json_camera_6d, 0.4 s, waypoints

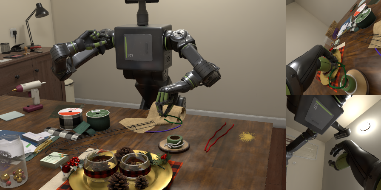R -174 -254 1605, 95 -9 -31, 21 -58 79, 18, tips 15 30 124, 24 63 125, 6 63 125, -10 40 66, -21 39 60. L 76 67 1298, -27 96 -2, 95 27 18, 0, tips 15 -37 126, 24 -51 126, 7 -51 127, -10 -41 59, -22 -41 54. Camera 580, -3 -96 -29
{"right": {"position": [-0.174, -0.254, 1.605], "rotation": [0.251, 0.810, 0.530, 0.208, -0.580, 0.788], "gripper": 0.018, "thumb": [0.015, 0.030, 0.124], "index": [0.024, 0.063, 0.125], "middle": [0.006, 0.063, 0.125], "ring": [-0.010, 0.040, 0.066], "little": [-0.021, 0.039, 0.060]}, "left": {"position": [0.076, 0.067, 1.298], "rotation": [-0.182, -0.034, 0.983, 0.946, 0.268, 0.184], "gripper": 0.000, "thumb": [0.015, -0.037, 0.126], "index": [0.024, -0.051, 0.126], "middle": [0.007, -0.051, 0.127], "ring": [-0.010, -0.041, 0.059], "little": [-0.022, -0.041, 0.054]}}

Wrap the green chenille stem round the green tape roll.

{"right": {"position": [-0.174, -0.253, 1.604], "rotation": [0.252, 0.810, 0.529, 0.208, -0.580, 0.788], "gripper": 0.018, "thumb": [0.015, 0.030, 0.124], "index": [0.024, 0.063, 0.125], "middle": [0.006, 0.064, 0.125], "ring": [-0.010, 0.040, 0.066], "little": [-0.021, 0.039, 0.060]}, "left": {"position": [0.085, 0.113, 1.294], "rotation": [-0.174, -0.017, 0.985, 0.948, 0.268, 0.172], "gripper": 0.000, "thumb": [0.015, -0.048, 0.123], "index": [0.023, -0.047, 0.125], "middle": [0.006, -0.045, 0.124], "ring": [-0.011, -0.042, 0.059], "little": [-0.021, -0.040, 0.054]}}
